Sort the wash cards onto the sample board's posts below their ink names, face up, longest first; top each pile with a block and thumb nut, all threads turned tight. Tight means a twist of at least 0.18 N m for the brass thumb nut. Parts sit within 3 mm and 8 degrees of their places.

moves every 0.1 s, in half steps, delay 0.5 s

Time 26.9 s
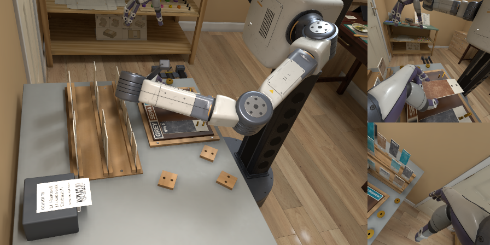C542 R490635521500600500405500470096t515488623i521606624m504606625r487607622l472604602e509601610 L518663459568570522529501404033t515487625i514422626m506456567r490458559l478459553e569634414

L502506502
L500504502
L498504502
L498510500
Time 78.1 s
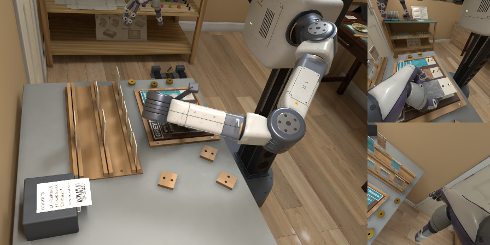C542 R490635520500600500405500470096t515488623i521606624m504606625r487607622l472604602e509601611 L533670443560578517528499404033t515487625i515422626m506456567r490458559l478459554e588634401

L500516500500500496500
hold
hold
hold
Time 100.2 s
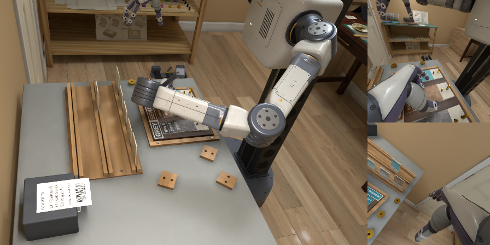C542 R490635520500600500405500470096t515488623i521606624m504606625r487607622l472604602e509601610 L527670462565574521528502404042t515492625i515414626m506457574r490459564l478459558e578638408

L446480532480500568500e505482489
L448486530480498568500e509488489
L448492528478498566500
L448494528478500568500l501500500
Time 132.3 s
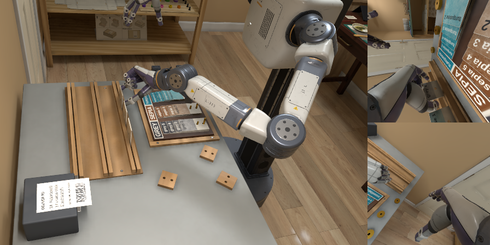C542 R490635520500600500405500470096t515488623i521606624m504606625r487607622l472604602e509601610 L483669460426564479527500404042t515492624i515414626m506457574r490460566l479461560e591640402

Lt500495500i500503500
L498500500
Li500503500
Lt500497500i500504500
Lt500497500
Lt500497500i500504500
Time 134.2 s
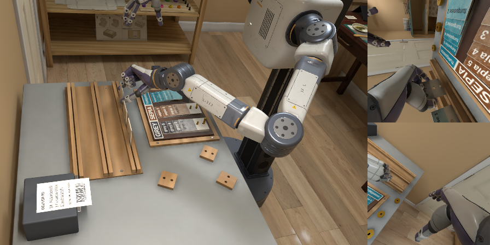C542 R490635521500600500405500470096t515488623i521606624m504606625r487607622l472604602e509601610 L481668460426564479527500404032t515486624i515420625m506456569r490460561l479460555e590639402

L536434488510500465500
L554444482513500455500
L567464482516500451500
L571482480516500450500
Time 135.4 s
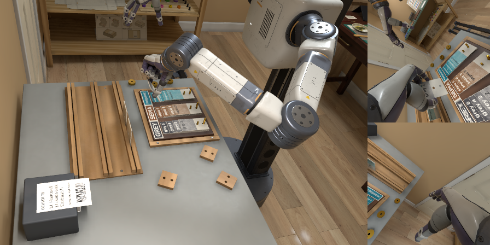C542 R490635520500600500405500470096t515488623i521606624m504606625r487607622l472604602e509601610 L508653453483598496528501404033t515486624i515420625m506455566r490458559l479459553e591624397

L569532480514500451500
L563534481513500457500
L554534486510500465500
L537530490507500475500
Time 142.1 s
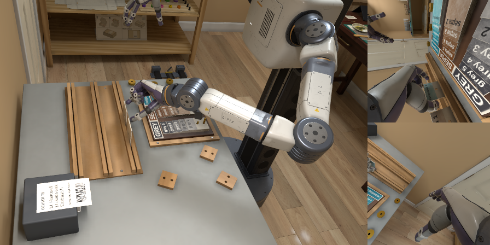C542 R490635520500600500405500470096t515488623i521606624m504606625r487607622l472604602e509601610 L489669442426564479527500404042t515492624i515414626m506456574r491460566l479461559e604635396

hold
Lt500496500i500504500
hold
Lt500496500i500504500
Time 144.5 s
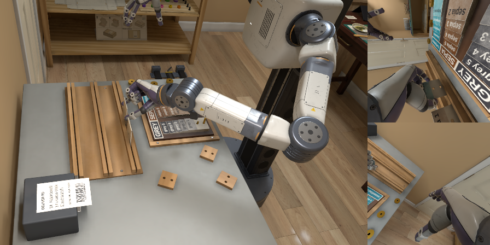C542 R490635520500600500405500470096t515488623i521606624m504606625r487607622l472604602e509601610 L487668441426564479527500404033t515487624i515422626m506456566r490459559l478459554e602635396

L546490552516500450500e461480508
L545496549516500450500e460488511
L545500548516500450500
L543502545516500450500
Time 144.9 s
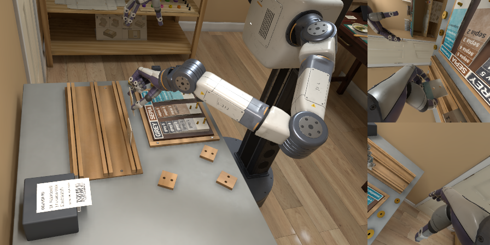C542 R490635520500600500405500470096t515488623i521606624m504606625r487607622l472604602e509601610 L493658447442580484527500404033t515487624i515422626m506456566r490459559l478459554e597629396

L541506547516500450500
L539510547514500451500
L541512547514500451500
L543514545516498451500
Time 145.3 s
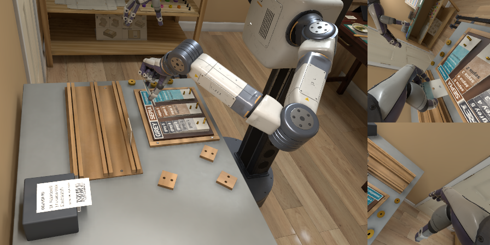C542 R490635520500600500405500470096t515488623i521606624m504606625r487607622l472604602e509601610 L504657458474596494528501404033t515487624i515422626m506456566r490459559l478459554e589626398

L545518548516498451500
L545522548515500453500e480516518
L541524545513500457500e484520518
L536526538510500465500e490522515
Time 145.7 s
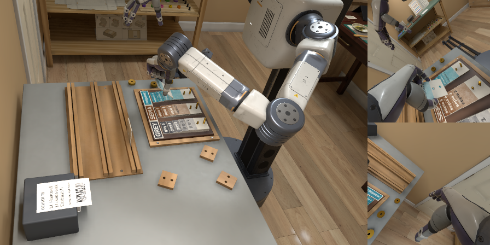C542 R490635520500600500405500470096t515488623i521606624m504606625r487607622l472604602e509601610 L514659468510599504528501404033t515487624i515422626m506456566r490459559l478459554e582628402

L527524527507500475500e494522513
L516520516506500485500t501494500
L507512507
L502506502
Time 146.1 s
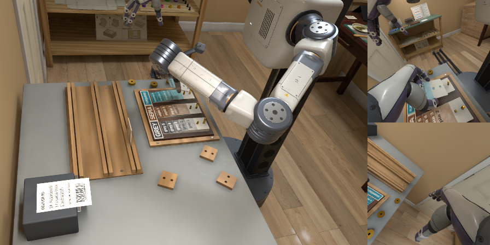C542 R490635520500600500405500470096t515488623i521606624m504606625r487607622l472604602e509601610 L525663478542590514529501404033t515487624i515422626m506456566r490459559l478459554e578631406

hold
hold
L500506500
L500512500500502500500
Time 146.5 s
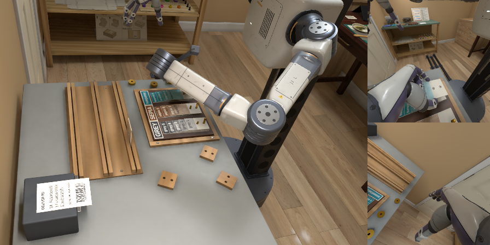C542 R490635520500600500405500470096t515488623i521606624m504606625r487607622l472604602e509601610 L529667482553583518529502404033t515487624i515422626m506456566r490459559l478459554e577635408

L498514500
L498512498
L500510498
L502506500
L502504502
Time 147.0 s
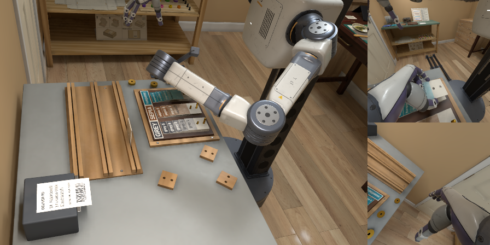C542 R490635521500600500405500470096t515488623i521606624m504606625r487607622l472604602e509601611 L529668482553583518529502404033t515487625i515422626m506456566r490459559l478459554e577635408

L500504502
hold
L498502500
hold
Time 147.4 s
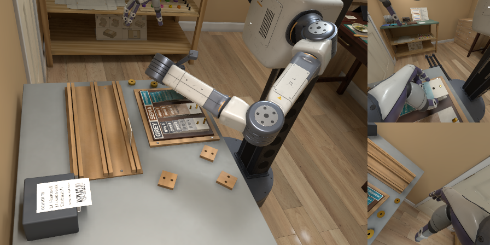C542 R490635521500600500405500470096t515488623i521606624m504606625r487607622l472604602e509601611 L529670482553583517529502404033t515487625i515422626m506456566r490459559l478459554e577636408

hold
hold
L500510500502500496500
L500520500503500492500
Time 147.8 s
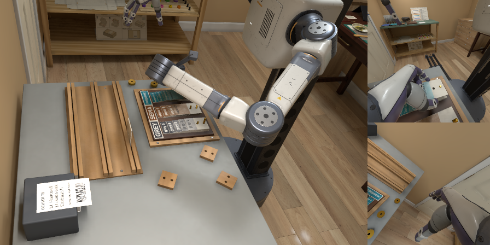C542 R490635521500600500405500470096t515488623i521606624m504606625r487607622l472604602e509601611 L529671482553583517529502404033t515487625i515422626m506456566r490459559l478459554e577637409

L500524500501500492500
L498518498501500494500
L500510500
L500504500
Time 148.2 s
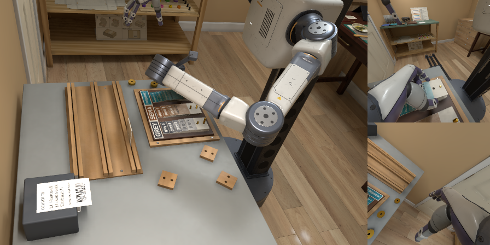C542 R490635520500600500405500470096t515488623i521606624m504606625r487607622l472604602e509601611 L529671482553583517529502404033t516487625i515422626m506456566r490459559l478459554e577637409

hold
hold
hold
Lt500497500i500503500
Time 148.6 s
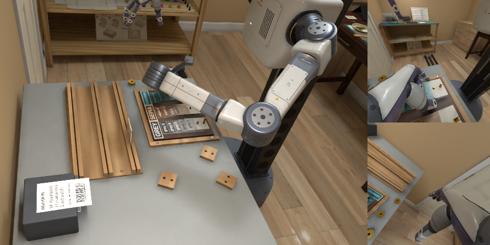C542 R490635520500600500405500470096t515488623i521606624m504606625r487607622l472604602e509601610 L529675482558580519529502404033t516487625i515422626m506456566r490459559l478459554e577639410

Lt501500500i500501500
L500492498500500502500t500502500i500498500
L498484498500500504500t500504500i500496500
L498474496497500508500t499506500i500493500m500500502r500500502l500500501
L497466490497500512500t499504500m500500505r500500503l501502503
L486456462491500527500i500497500m500500506r500500504l500501504
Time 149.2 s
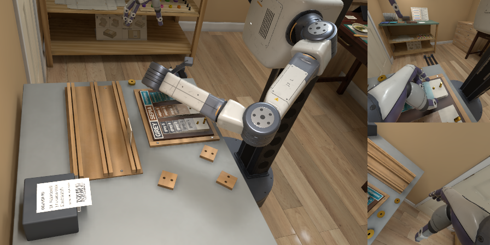C542 R490635520500600500405500470096t515488623i521606624m504606625r487607622l472604602e509601610 L529675482558580519529502404033t515487625i515421626m506456566r490459559l478459554e577639410

L475452435487500547500m500500505l501501503e533452458
L468460416481500560500t500499500r500500502l500500502
L466472409480500564500t500499500m500500502r500500502
L466484409480500566500l500500501
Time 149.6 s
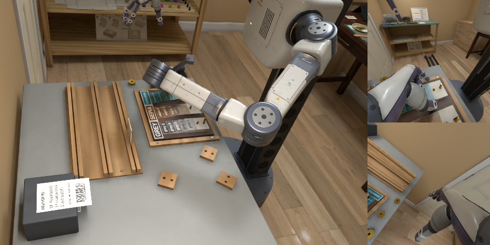C542 R490635520500600500405500470096t515488623i521606624m504606625r487607622l472604602e509601611 L529671482554582517528502404041t515492625i515415626m506456567r490459560l478459555e578637408

L468492412480500568500r500501501
L468498414478500568500r500501501
L466502413478500566500
L464508413478500566500
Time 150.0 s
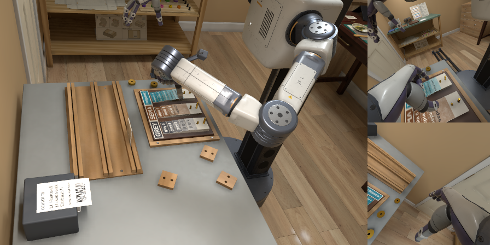C542 R490635520500600500405500470096t515488623i521606624m504606625r487607622l472604602e509601611 L522663467523597508528501404042t515492625i515414626m506456573r490459564l479461558e587628400

L460512411480500566500
L459516417483500558500
L462518427486500549500e541500497
L468516446488500535500e524502499
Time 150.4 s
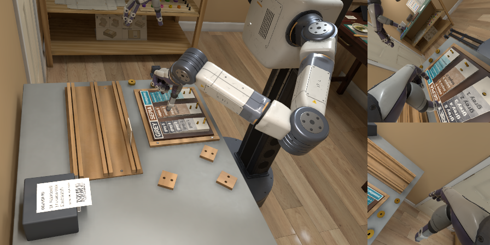C542 R490635520500600500405500470096t515488623i521606624m504606625r487607622l472604602e509601611 L514662451481598496528501404042t515492625i515414626m506456574r490460565l479461559e599627394

L478514467491498523500
L487510486
L496504496500500504500
hold
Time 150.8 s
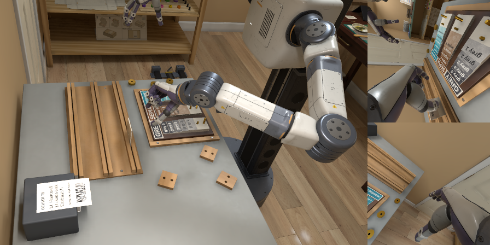C542 R490635520500600500405500470096t515488623i521606624m504606625r487607622l472604602e509601611 L504663432440578483527500404042t515492625i515414626m506456574r490460566l479461559e615627391

L500500500
L498502500
L488510499
L478518495
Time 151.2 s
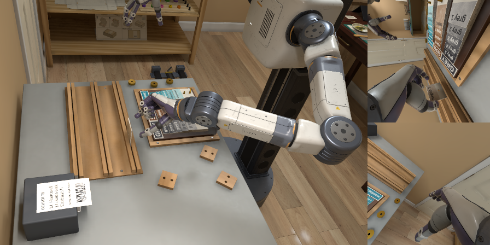C542 R490635520500600500405500470096t515488623i521606624m504606625r487607622l472604602e509601611 L499665424427564479528500404042t515492625i515414626m506456574r490460566l479461559e618628391

L475522493
L477520493
L482516496
L488510497
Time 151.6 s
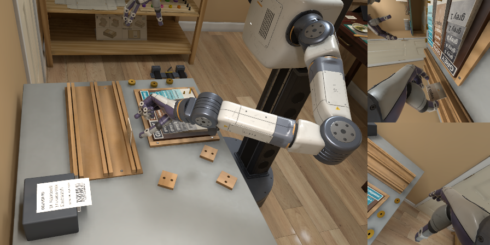C542 R490635520500600500405500470096t515488623i521606624m504606625r487607622l472604602e509601610 L498666424426564479527500404042t515492625i515414626m506456574r490460566l479461559e617629392

hold
hold
L500500500
hold
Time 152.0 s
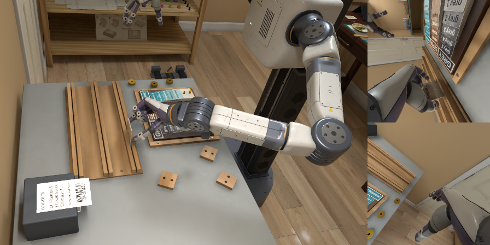C542 R490635520500600500405500470096t515488623i521606624m504606625r487607622l472604602e509601610 L493670423426564479527500404042t515492625i515414626m506456574r490460566l479461559e613632393

Lt500496500i500503500
L498500500
Li500503500
Lt500497500i500504500
Lt500497500
Lt500497500i500504500
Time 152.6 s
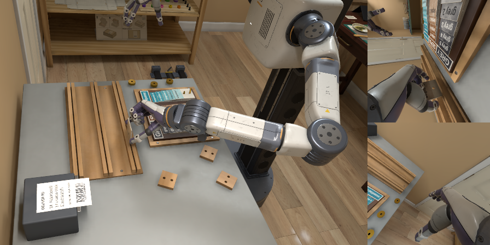C542 R490635520500600500405500470096t515488623i521606624m504606625r487607622l472604602e509601610 L492671422426564479527500404041t515491625i515415626m506456574r490460566l479461559e612633393

Lt500497500i500505500
Lt500499500i500502500
Lt501495499i501505499m500500497r500500498l500500498
Lr500500497
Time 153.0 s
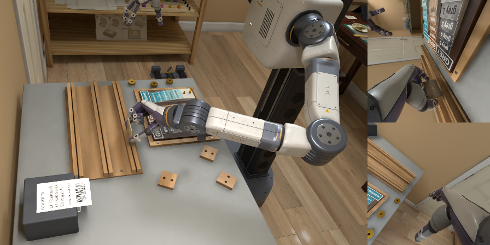C542 R490635520500600500405500470096t515488623i521606624m504606625r487607622l472604602e509601610 L492671422426564479528500404035t515488625i515419626m506456574r490460566l479461559e612633393

L500498500t500493499i500506499m500500497l501500497
L500492500m500500497r500500497
L500484500m500500497l500499498
L500484500m500500497r499499498l500499498
L500488500
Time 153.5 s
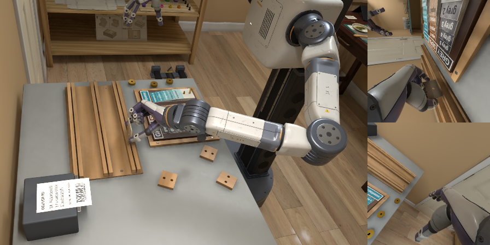C542 R490635520500600500405500470096t515488623i521606624m504606625r487607622l472604602e509601610 L492671422426564479527500404033t515487624i515421625m506456573r490460564l479461558e612633393

hold
Lm500500499r500499498l500500499
hold
hold
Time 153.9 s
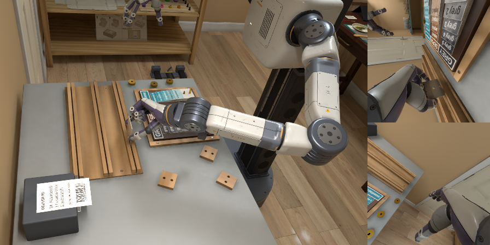C542 R490635520500600500405500470096t515488623i521606624m504606625r487607622l472604602e509601610 L492669422426564479527500404032t515486624i515421625m506456569r491460561l479460555e612632393

L500480500500500496500
L504460504503500492500
L516448518506500481500
L532456534510500467500
L543464545513500457500
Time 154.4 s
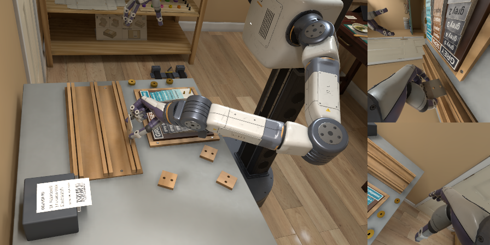C542 R490635520500600500405500470096t515488623i521606624m504606625r487607622l472604602e509601610 L492668422426564479527500404032t515486624i515421625m506456567r490459559l478460554e612632393

L549478550516500451500
L548488552516500450500
L545496549516500451500e463484504
L543500547516500451500
